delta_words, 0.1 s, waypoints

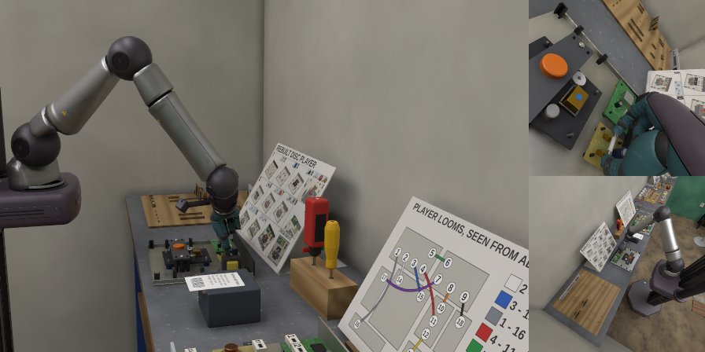R -95 504 1456, 20 98 8, -24 -3 97, 15, tips 15 26 124, 15 68 125, 6 45 63, -10 42 56, -22 42 51. Base. Camera 1368, 0 21 98, 100 -1 0

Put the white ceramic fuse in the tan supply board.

R left 1 down 9 tipaway 1 ccw 1 close 15t501512497i502488497m500499501r500500500l501499500 B500499500
